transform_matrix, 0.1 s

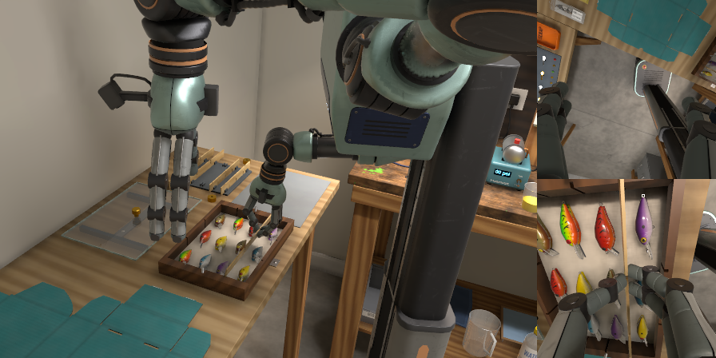R 226 -232 55, 14 -4 -99, -93 33 -14, 0, tips 0 -7 145, 12 7 146, -12 7 146. L 314 327 460, 0 0 -100, 0 -100 0, 126, tips 0 75 145, 12 -74 147, -12 -74 147. Base. Camera 212 856 763, 0 -89 -46, -100 -3 7
right matrix: -0.337 -0.931 0.138 0.226 -0.941 0.335 -0.041 -0.232 -0.008 -0.144 -0.990 0.055; gripper: 0.000; thumb: 0.000 -0.007 0.145; index: 0.012 0.007 0.146; middle: -0.012 0.007 0.146
left matrix: 1.000 0.000 -0.002 0.314 0.000 -1.000 0.000 0.327 -0.002 0.000 -1.000 0.460; gripper: 0.126; thumb: 0.000 0.075 0.145; index: 0.012 -0.074 0.147; middle: -0.012 -0.074 0.147
base: 0.000 0.000 0.000

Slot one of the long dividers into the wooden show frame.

right matrix: -0.337 -0.935 0.111 0.225 -0.941 0.334 -0.045 -0.231 0.005 -0.119 -0.993 0.053; thumb: 0.000 0.016 0.132; index: 0.012 -0.011 0.137; middle: -0.012 -0.012 0.136
left matrix: 1.000 0.000 -0.003 0.314 0.000 -1.000 0.000 0.328 -0.003 0.000 -1.000 0.460
